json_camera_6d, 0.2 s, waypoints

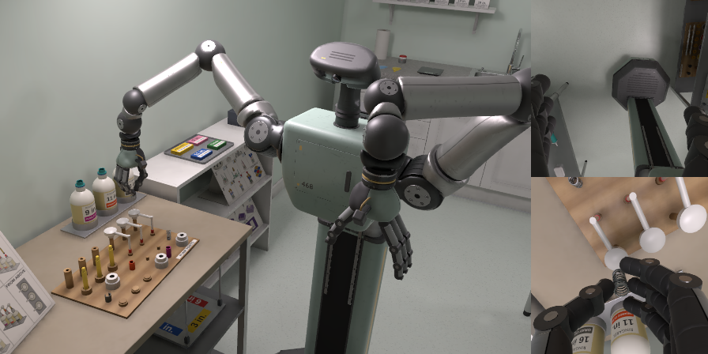R -448 37 1607, -7 91 41, -71 24 -66, 11, tips 0 -14 145, 23 10 146, 0 15 147, -23 10 146. L 193 142 914, -5 90 44, -83 -28 49, 126, tips 0 76 145, 23 -74 147, 0 -74 147, -23 -74 147. Base. Camera 940, 5 -90 -44
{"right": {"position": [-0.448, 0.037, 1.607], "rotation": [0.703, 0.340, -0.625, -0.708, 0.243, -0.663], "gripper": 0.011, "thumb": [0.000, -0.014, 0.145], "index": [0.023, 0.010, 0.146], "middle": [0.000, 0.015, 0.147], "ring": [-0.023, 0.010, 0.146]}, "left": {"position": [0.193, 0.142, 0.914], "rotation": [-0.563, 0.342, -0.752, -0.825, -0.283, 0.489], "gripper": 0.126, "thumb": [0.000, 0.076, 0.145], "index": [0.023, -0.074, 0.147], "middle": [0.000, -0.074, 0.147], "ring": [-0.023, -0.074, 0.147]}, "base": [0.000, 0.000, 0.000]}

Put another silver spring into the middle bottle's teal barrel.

{"right": {"position": [-0.482, 0.004, 1.624], "rotation": [0.702, 0.343, -0.624, -0.708, 0.244, -0.663], "gripper": 0.000, "thumb": [0.000, -0.011, 0.143], "index": [0.023, 0.010, 0.146], "middle": [0.000, 0.011, 0.145], "ring": [-0.023, 0.010, 0.146]}, "left": {"position": [0.193, 0.142, 0.914], "rotation": [-0.563, 0.341, -0.753, -0.825, -0.283, 0.488], "gripper": 0.126, "thumb": [0.000, 0.076, 0.145], "index": [0.023, -0.074, 0.147], "middle": [0.000, -0.074, 0.147], "ring": [-0.023, -0.074, 0.147]}, "base": [0.000, 0.000, 0.000]}
